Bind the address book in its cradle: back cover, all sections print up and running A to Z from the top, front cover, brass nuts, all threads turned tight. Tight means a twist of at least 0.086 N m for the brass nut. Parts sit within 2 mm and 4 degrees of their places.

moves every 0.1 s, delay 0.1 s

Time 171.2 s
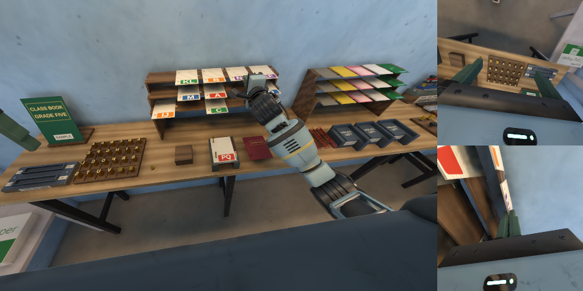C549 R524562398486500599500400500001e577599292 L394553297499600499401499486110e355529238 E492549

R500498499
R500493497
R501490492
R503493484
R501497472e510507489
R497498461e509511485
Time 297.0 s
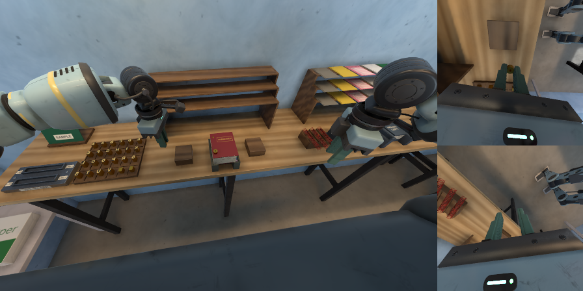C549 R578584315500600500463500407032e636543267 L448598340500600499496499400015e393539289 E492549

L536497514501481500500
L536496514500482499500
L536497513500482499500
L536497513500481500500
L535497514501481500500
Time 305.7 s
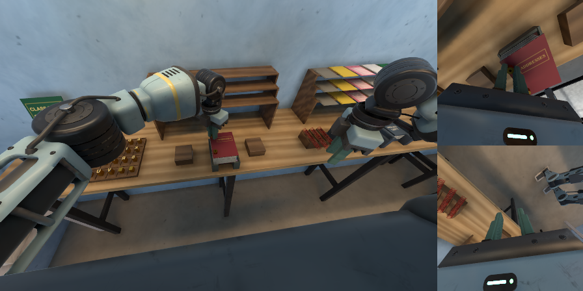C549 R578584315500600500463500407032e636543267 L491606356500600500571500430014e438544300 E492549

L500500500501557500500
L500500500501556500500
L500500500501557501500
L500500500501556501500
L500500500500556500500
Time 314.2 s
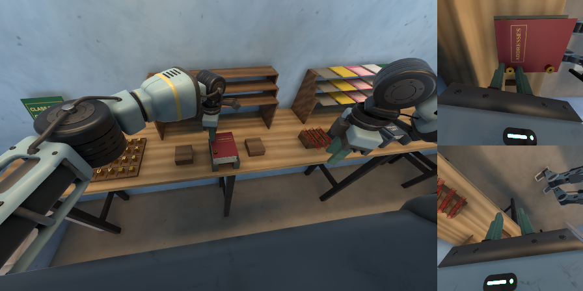C549 R578584316500600500463500407032e636544267 L491607356500600500500500400025e438544300 E492549

L500500500500444499500
L500500500499444500500
L500500500499443500500
L500500500500443500500
L500500500500444500500
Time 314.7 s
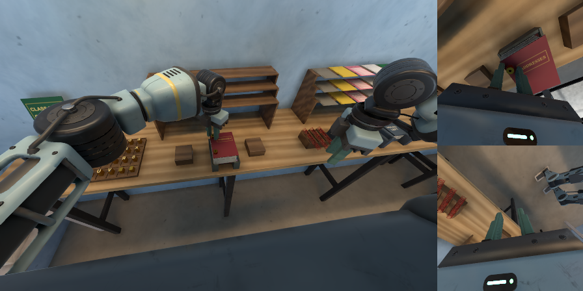C549 R578584316500600500463500407032e636544267 L491607356500600500581500441025e438544300 E492549

L500500500500444500500
L500500500500444500500
L500500500500443500500
L500500500500444499500
L500500500500445499500
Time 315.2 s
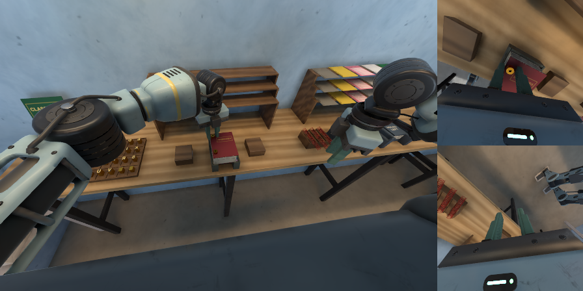C549 R578584316500600500463500407032e636544267 L490607356500600500587500550025e438544300 E492549

L500500500499444500500
L500500500499443500500
L500500500500444500500
L500500500500452500475
L500500500500490500500
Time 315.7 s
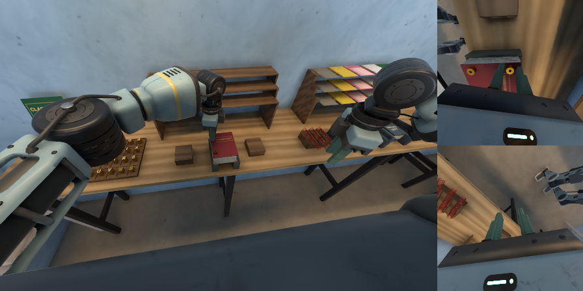C549 R578584316500600500463500407032e635544267 L491607356500600500512500599025e438544300 E492549

L500500500500532500500
L500500500500553500500
L500500500500556500500
L500500500500556500500
L500500500500556500500
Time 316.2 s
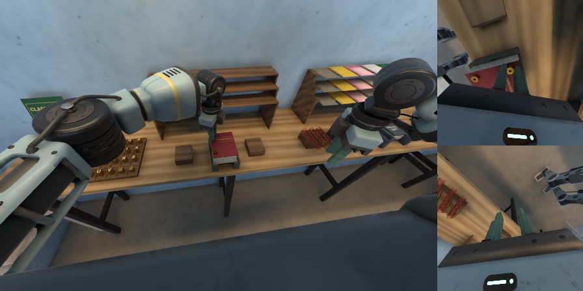C549 R578584316500600500463500407032e636544267 L491607356500600500545500589015e438544300 E492549

L500500500501557500500
L500500499501557500500
L500500500501556500500
L500500500500556500500
L500500500501556500500
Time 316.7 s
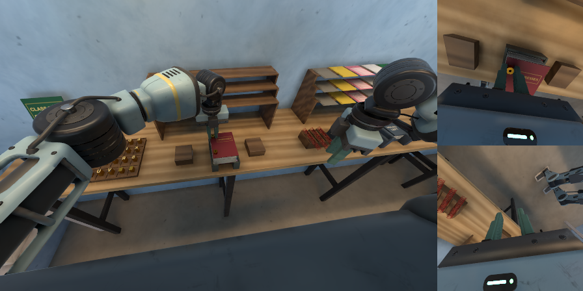C549 R578584316500600500463500407032e636544267 L491607356500600500600500506015e438544300 E492549

L500500500501556500500
L500500500500556500500
L500500500500557501500
L500500500501557501500
L500500500501556500500
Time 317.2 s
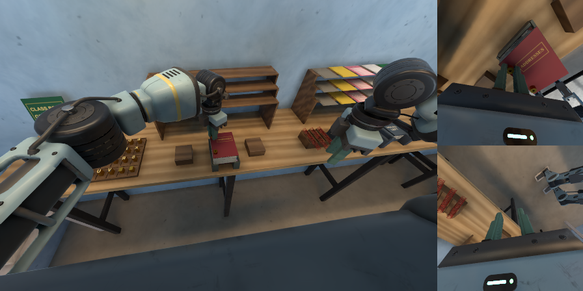C549 R578584316500600500463500407032e636544267 L491607356500600500556500417015e438545300 E492549

L500500500500556500500
L500500500500556500500
L500500500500556500500
L500500500501557500500
L500500500501557500500
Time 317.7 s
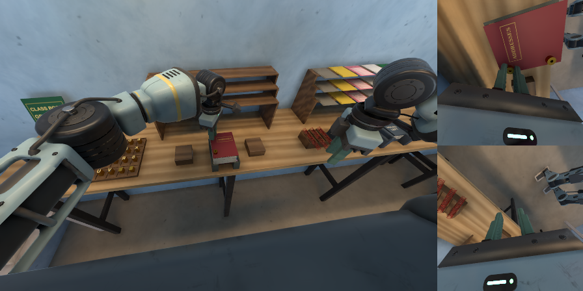C549 R578584316500600500463500407032e636544267 L491607356500600500467500406015e438545300 E492549

L500500500501557500500
L500500500501555500500
L500500500501556500500
L500500500501556500500
L500500500500552500500
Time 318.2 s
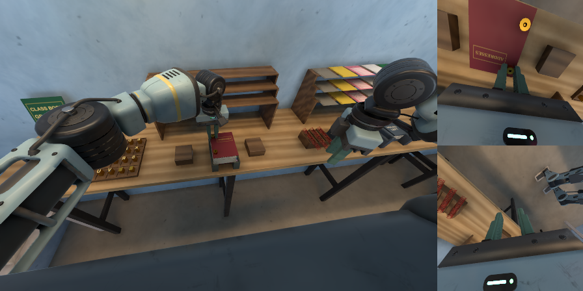C549 R578584316500600500463500407032e636544267 L491607356500600500402500481015e438546300 E492549

L500500500500533500500
L500500500500513500500
hold
hold
L500500500500477500510
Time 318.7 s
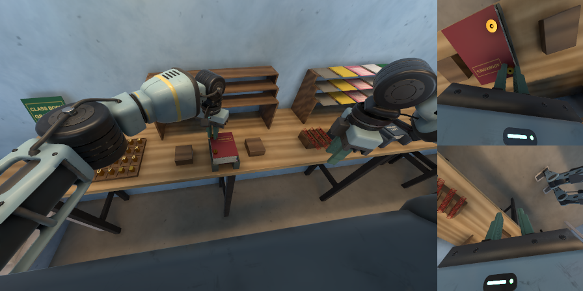C549 R578584316500600500463500407032e636544267 L491607356500600500409501541015e438546300 E492549

L500500500500453500500
L500500500500444500500
L500500500500444500500
L500500500499443500500
L500500500499443500500
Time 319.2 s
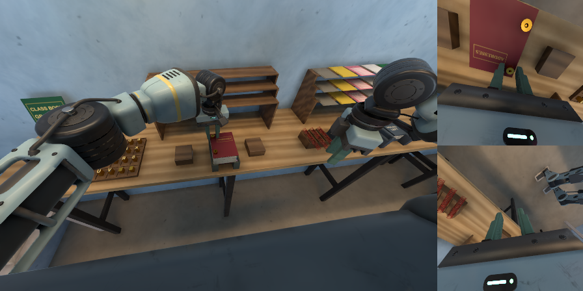C549 R578584316500600500463500407032e636544267 L491607356500600500405500469025e438546300 E492549

L500500500500444500500
L500500500500444500500e499496500
L500500500500444499500
L500500500500444499500
L500500501500444500500
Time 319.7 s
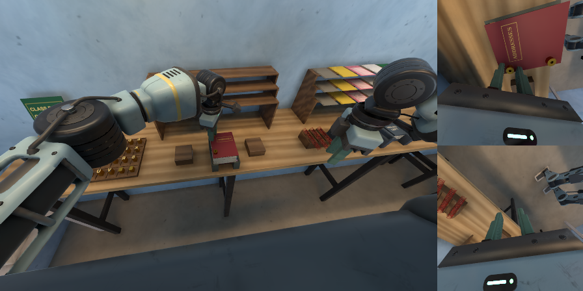C549 R578584315500600500463500407032e636544267 L491607356500600500480500402025e438544300 E492549

L500500501500444500500
L500500500500444500500
L500500500499443500500
L500500500499444500500
L500500499500444500500
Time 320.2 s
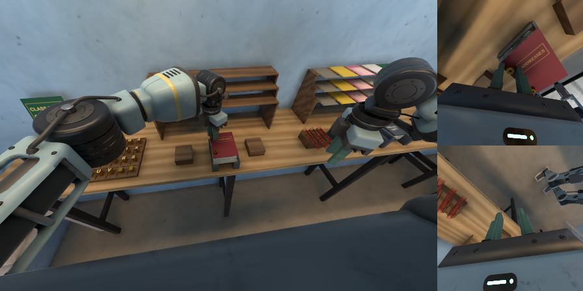C549 R578584315500600500463500407032e636544267 L491607356500600500574500433025e438544300 E492549

L500500500500444500500
L500500500500443499500
L500500500500443500500
L500500500500444500500
L500499500500444500500
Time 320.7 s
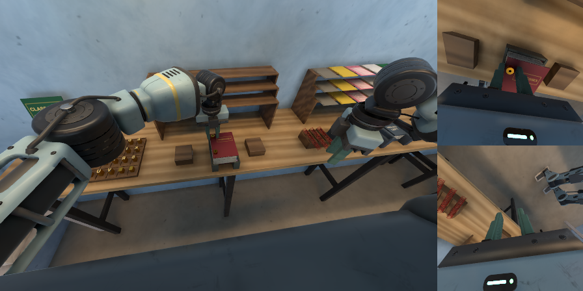C549 R578584315500600500463500407032e636544267 L490607356500600500595500530025e438544300 E492549

L500500500499445500500
L500500500499444499500
L500500499500443499500
L500500500500444500500
L500500500500452500475
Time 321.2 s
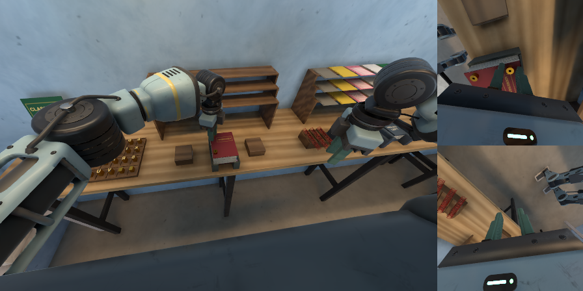C549 R578584315500600500463500407032e635544267 L490607356500600500522500598025e438544300 E492549

L500500500500490500500
L500500500500531500500
L500500500500552500500
L500500500500557500500
L500500500500556501500
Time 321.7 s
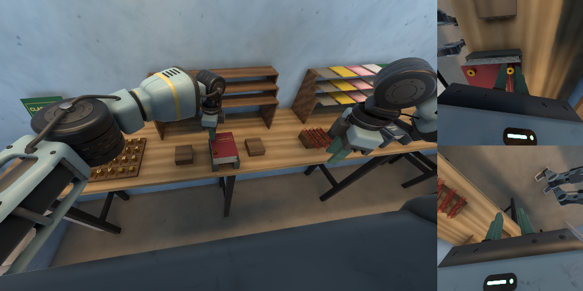C549 R578584315500600500463500407032e636544267 L491607356500600500515500599014e438544300 E492549

L500500500501556501500
L500500500501556500500
L500500500500557500500
L500500500500556500500
L500500500500557500500
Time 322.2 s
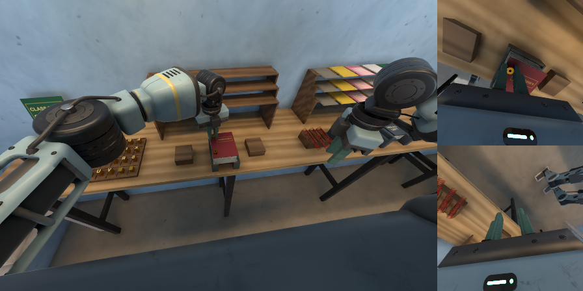C549 R578584315500600500463500407032e636544267 L491607356500600500593500537014e438544300 E492549

L500500500501557500500
L500500500501556500500
L500500500500556500500
L500500500500556500500
L500500500500556500500
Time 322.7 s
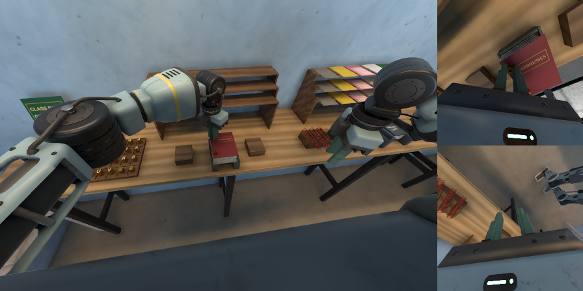C549 R578584315500600500463500407032e636544267 L491607356500600500572500431014e438545300 E492549

L500500500501556500500
L500500500501556500500
L500500500501556500500
L500500500501556501500
L500500500501556501500
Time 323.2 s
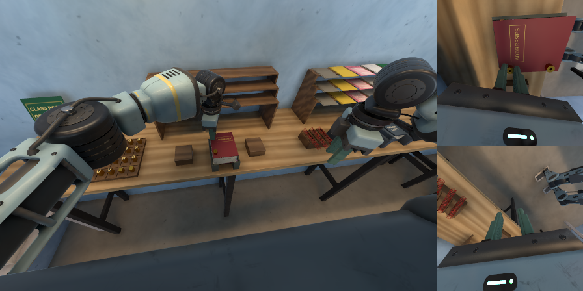C549 R578584315500600500463500407032e636544267 L491607356501600500477500403014e438545300 E492549

L500500500500557500500
L500500500500556500500
L500500500501557500500
L500500500501556500500
L500500500501556500500
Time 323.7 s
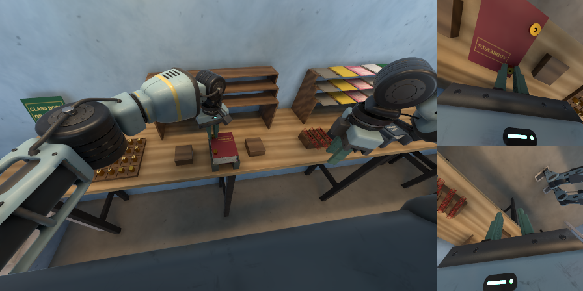C549 R578584315500600500463500407032e636544267 L491607356500600500404500471014e438546300 E492549

L500500500500553500500
L500500500500533500500
L500500500500513500500
hold
hold
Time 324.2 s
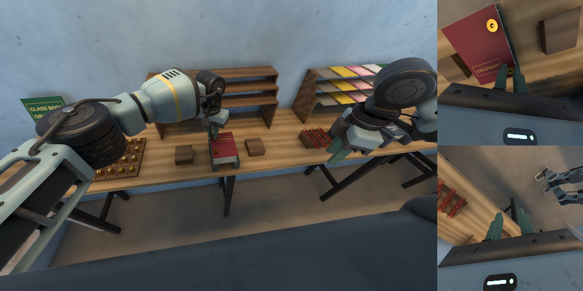C549 R578584315500600500463500407032e636544267 L491607356500600500409501541014e438546300 E492549

L500500500500476500510
L500500500500453500500
L500500500500444500500
L500500500500444500500
L500500500500444500500
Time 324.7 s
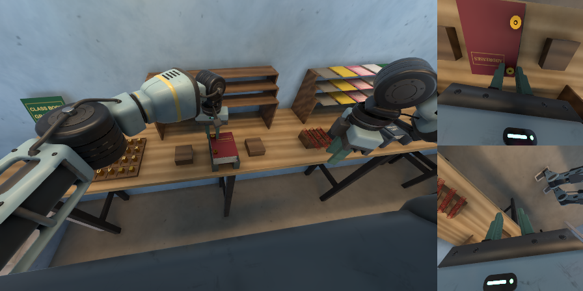C549 R578584315500600500463500407032e636544267 L491607356500600500400500499024e438546300 E492549

L500500500499443500500e501496499
L500500500499443499500
L500500501500444499500
L500500500500444500500
L500500500500444500500
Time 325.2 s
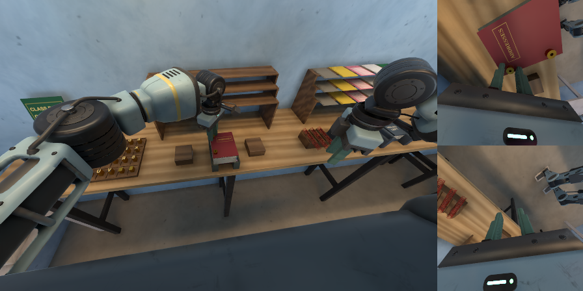C549 R578584316500600500463500407032e636544267 L491607356500600500460500408024e438545300 E492549

L500500500500444500500
L500500500500443500500
L500500500499444500500
L500500500499444499500
L500500500500444500500
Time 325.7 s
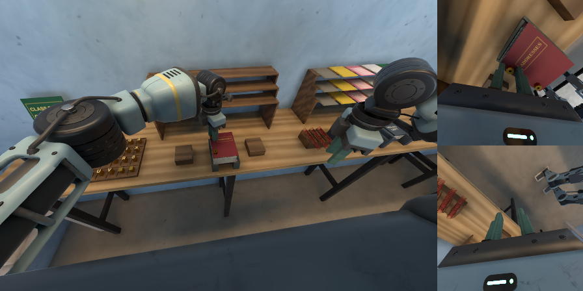C549 R578584316500600500463500407032e636544267 L491607356500600500550500414024e438544300 E492549

L500500500500444500500
L500500500500444500500
L500500500500443500500
L500500500500444500500
L500500500500444500500
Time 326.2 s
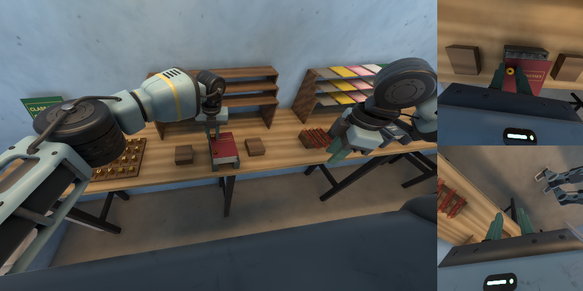C549 R578584316500600500463500407032e636544267 L491607356500600500599500510024e438544300 E492549

L500500500500444499500
L500499500499443499500
L500499500499444500500
L500500500500444500500
L500501499500444500500
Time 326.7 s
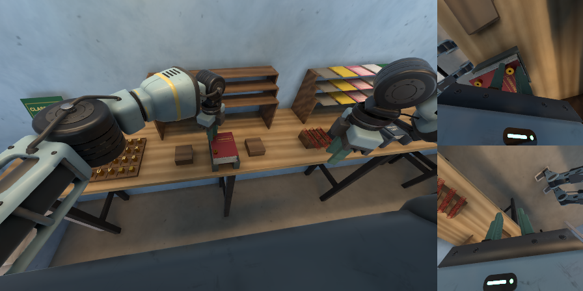C549 R578584316500600500463500407032e636544267 L490607356500600500551500586024e438544300 E492549

L500500500500451500476
L500500500500490500500
L500500500500532500500
L500500500500553500500
L500500500500556500500
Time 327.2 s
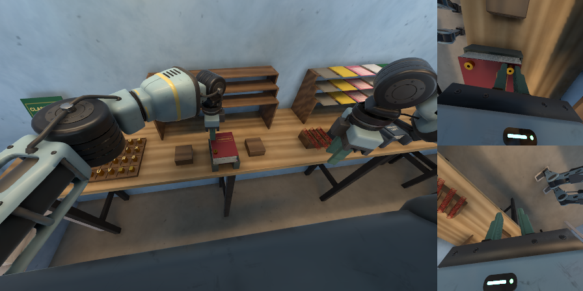C549 R578584316500600500463500407032e635544267 L491607356500600500505500600015e438544300 E492549

L500500500500556500500
L500500500500556500500
L500500500501556500500
L500500500501557500500
L500500500501556500500
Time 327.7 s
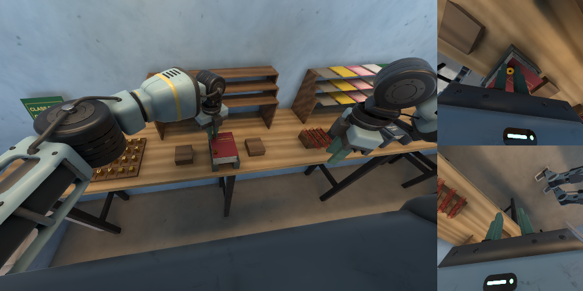C549 R578584315500600500463500407032e636544267 L491607356500600500588500547015e438545300 E492549

L500500500501553500500
L500500500500542500500
L500500500500494500500
hold
hold
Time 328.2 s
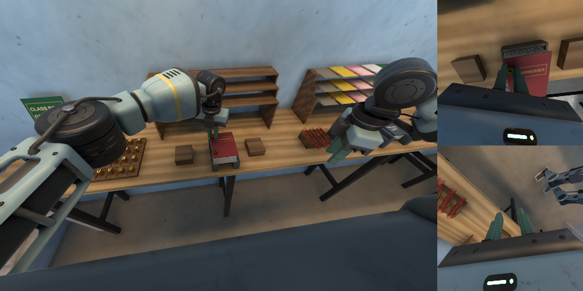C549 R578584316500600500463500407032e636544267 L491607356500600500597500475014e438545300 E492549

hold
hold
L499500501500503500500
L497500503500506500500
L497500503500505500500
L498500502
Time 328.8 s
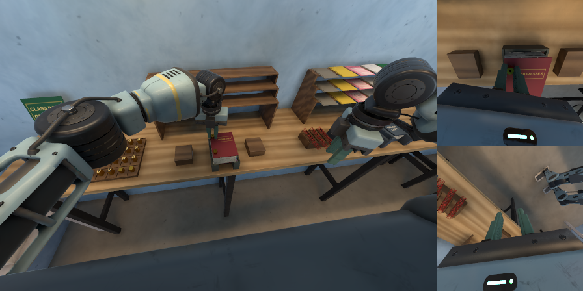C549 R578584316500600500463500407032e635544267 L490607356500600500599500488014e438545300 E492549

hold
hold
L498500502501521500500
L498500502501542500500
L498500501501551500500
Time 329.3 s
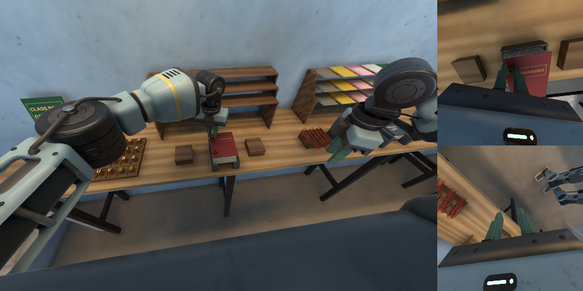C549 R578584316500600500463500407032e635544267 L490607357501600500594499467014e438545300 E492549

L500500500500490500500
hold
hold
hold
hold
